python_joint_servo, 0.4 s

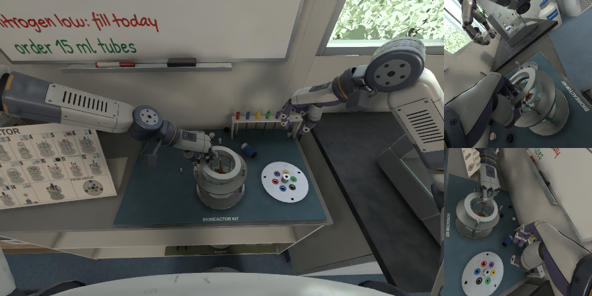R joints 54 53 -29 120 83 -90 2, 477 -204 1094, 1 0 -100, 63 77 0, 25, tips 15 27 124, 24 67 125, 6 67 125, -10 40 66, -22 39 60. L joints -63 142 41 116 165 -14 -79, 445 51 965, 2 -20 -98, -10 97 -21, 0, tips 17 -38 105, 19 -52 107, 6 -45 63, -10 -43 56, -22 -42 51. Torso joints 712. Base. Head 0 50. Camera 127 0 1419, 64 0 -77, 0 -100 0
right.servo_j([0.934, 0.920, -0.499, 2.093, 1.443, -1.562, 0.039])
right.gripper.move(0.025)
right.move_thumb(0.015, 0.027, 0.124)
right.move_index(0.024, 0.067, 0.125)
right.move_middle(0.006, 0.067, 0.125)
right.move_ring(-0.010, 0.040, 0.066)
right.move_little(-0.022, 0.039, 0.060)
left.servo_j([-1.102, 2.484, 0.713, 2.024, 2.878, -0.249, -1.373])
left.gripper.move(0.000)
left.move_thumb(0.017, -0.038, 0.105)
left.move_index(0.019, -0.052, 0.107)
left.move_middle(0.006, -0.045, 0.063)
left.move_ring(-0.010, -0.043, 0.056)
left.move_little(-0.022, -0.042, 0.051)
torso.move(0.712)
base.move(0.000, 0.000, 0.000)
head.move(-0.001, 0.874)

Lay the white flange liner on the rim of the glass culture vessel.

right.servo_j([1.034, 0.891, -0.491, 2.060, 1.489, -1.639, 0.067])
right.move_little(-0.021, 0.039, 0.059)
left.servo_j([-1.005, 2.475, 0.713, 2.045, 2.872, -0.299, -1.299])
left.move_thumb(0.019, -0.047, 0.101)
left.move_index(0.022, -0.041, 0.099)
left.move_little(-0.021, -0.042, 0.051)
torso.move(0.678)
